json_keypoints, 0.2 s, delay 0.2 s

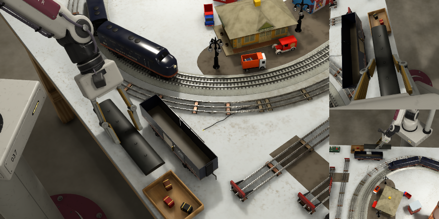R 480 -2 83, 38 -38 -84, -71 -71 0, 55. Camera 795 -628 983, -19 60 -77, 98 17 -11
{"arm": {"points": [433.8, 43.8, 183.4, 506.5, 24.4, 82.6, 453.4, -28.7, 82.5]}}

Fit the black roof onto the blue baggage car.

{"arm": {"points": [500.5, 32.4, 222.9, 569.8, 9.3, 122.3, 523.6, -36.9, 122.2]}}
